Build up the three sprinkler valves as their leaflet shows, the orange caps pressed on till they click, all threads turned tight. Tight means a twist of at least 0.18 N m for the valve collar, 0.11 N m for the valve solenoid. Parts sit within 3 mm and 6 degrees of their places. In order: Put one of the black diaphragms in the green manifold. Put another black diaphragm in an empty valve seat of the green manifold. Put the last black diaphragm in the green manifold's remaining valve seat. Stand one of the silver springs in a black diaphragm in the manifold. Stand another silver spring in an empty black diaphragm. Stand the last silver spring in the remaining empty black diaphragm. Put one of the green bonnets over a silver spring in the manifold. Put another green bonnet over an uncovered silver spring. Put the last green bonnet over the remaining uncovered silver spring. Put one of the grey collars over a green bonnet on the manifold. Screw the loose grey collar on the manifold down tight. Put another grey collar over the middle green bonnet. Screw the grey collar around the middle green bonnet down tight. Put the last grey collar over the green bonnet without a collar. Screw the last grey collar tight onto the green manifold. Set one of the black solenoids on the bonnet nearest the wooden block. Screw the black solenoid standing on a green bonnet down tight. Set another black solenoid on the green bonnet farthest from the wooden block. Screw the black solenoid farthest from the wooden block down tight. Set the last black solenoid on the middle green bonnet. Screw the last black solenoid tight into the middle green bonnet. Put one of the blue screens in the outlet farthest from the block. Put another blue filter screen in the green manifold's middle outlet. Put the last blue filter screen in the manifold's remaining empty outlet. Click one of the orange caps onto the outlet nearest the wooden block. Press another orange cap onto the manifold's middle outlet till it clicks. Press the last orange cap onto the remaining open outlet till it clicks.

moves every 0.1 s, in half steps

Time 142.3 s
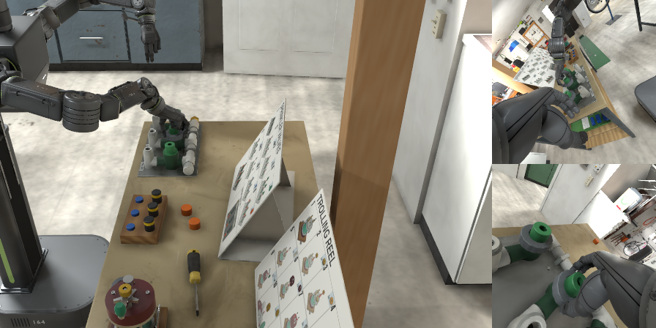C535 R437734634499600500594500533050t508508604i522571605m506572605r492534549l482534544e388672557 L408700713500600500472500596032t513483605i520439605m506439605r491466555l482468550e336658767

R500498497498498499500t500499500i500501500m501500500r500500501l500500501
Rt500499500i500501500m500501500l500500501
Rt500499500i500502500m500502500
Rt500499500i500502500m500502500
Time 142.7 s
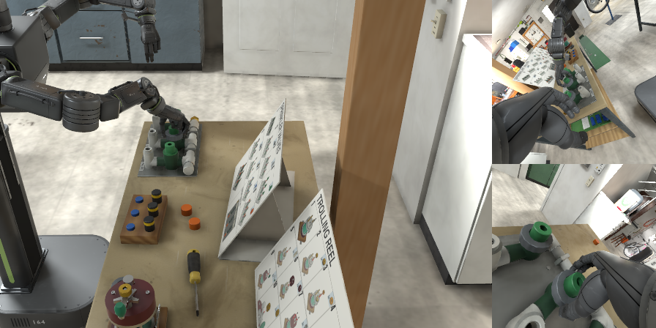C535 R437734634500600499594500534056t508505604i522573605m506574605r492534550l482533545e388672557 L408700713500600500472500596032t513483605i520439605m506439605r491466555l482468550e336658767

Rt501495500i500506500m500505500r500500501l500500501
Rt503491500i499509500m499509500r500500503l501499502
R498498499500502500500t504493500i498506500m499506500r500500504l501499502
R498490499t503497500i498501500m499502500l501499502
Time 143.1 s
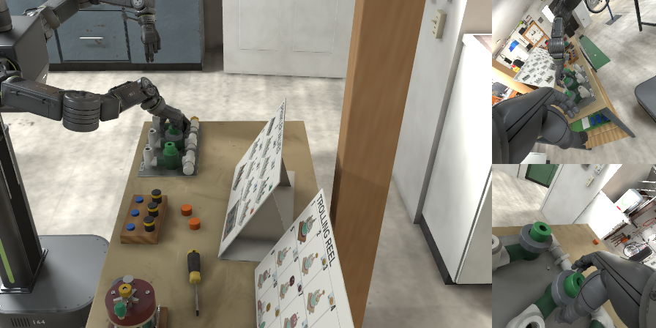C535 R437734634500600499594500533071t511498604i521581606m506582605r492534553l482532547e388672557 L408700713500600500472500596032t513483605i520439605m506439605r491466555l482468550e337658767

R498480496500504500500m500498500
R498470496t501501500r500500502l500500501
R496468495l500500501
R485474494
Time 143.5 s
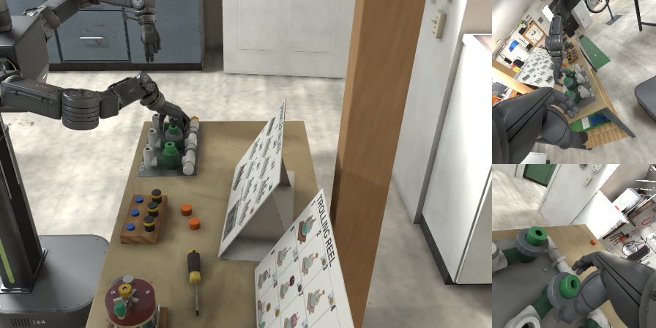C535 R437730634500600499595500532068t512499604i520580606m506580605r492534555l482532549e388670557 L408700713500600500472500596032t513483605i520439605m506439605r491466555l482468550e336658767

R473484490l500500501
R465492487
R465496487
R471498489l500501501
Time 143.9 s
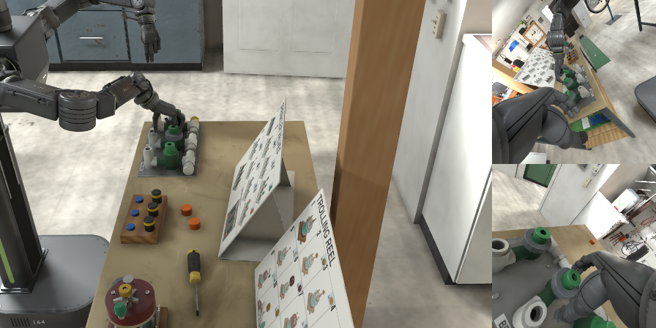C535 R432728632500600500595500532068t512499604i520580605m506580605r492534556l482532549e387669554 L408700713500600500472500596032t513483605i520439605m506439605r491466555l482468550e336658767

R479500492
R485500494
R491500496e500494497
R504498501i499495501m500496500
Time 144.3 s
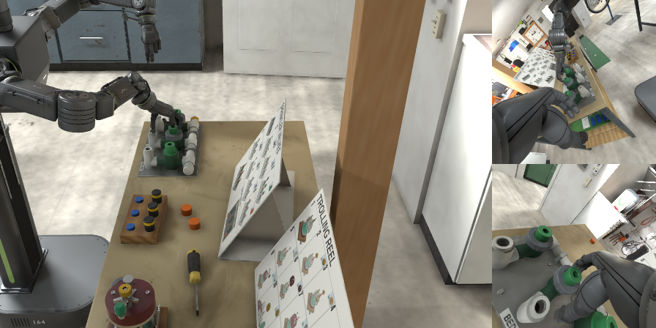C535 R431728632500600499595500532072t512499604i521584605m506584605r492534556l482533550e386669553 L408700713500600500472500596032t513483605i520439605m506439605r491466555l482468550e336658767

R521498505i499494501m500495500
R533500509i499493501m500494500
R537500510
R528502508i500500499m499500500
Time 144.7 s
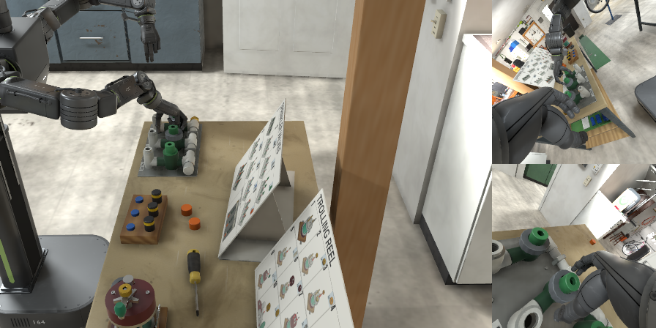C535 R436729633499600499595501532066t512499604i520577606m505578605r492534556l482533550e388669555 L408700713501600500472500596032t513483605i520439605m506439605r491466555l482468550e337659767

Ri500502500m500502500
hold
hold
hold
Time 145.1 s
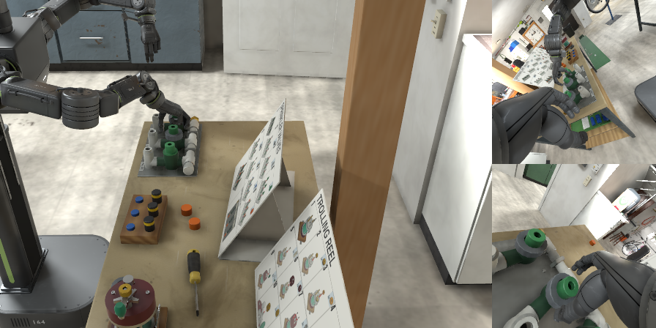C535 R437729634500600499595500532068t512499604i520579606m505580605r492534556l482533550e388669557 L408700713501600500472500596032t513483605i520439605m506439605r491466555l482468550e336659767

R498498499
hold
hold
hold
R497498500
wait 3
